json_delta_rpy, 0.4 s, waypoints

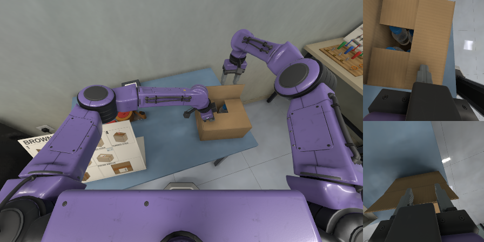R 662 -253 224, -7 -1 -100, 8 -100 0, 56. L 476 -155 154, 4 -44 -90, -100 -8 -1, 0. Base. Head 0 60. Camera 116 0 758, 50 0 -87, 0 -100 0

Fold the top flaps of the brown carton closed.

{"right": {"position": {"x": -19.5, "y": -2.2, "z": -1.9}, "rotation": {"roll": 0.0, "pitch": -0.5, "yaw": 0.5}}, "left": {"position": {"x": -1.3, "y": -0.2, "z": -2.8}, "rotation": {"roll": 0.1, "pitch": 0.2, "yaw": -0.1}}, "base": {"forward": -0.1, "left": 0.0, "turn_left": 0.0}}
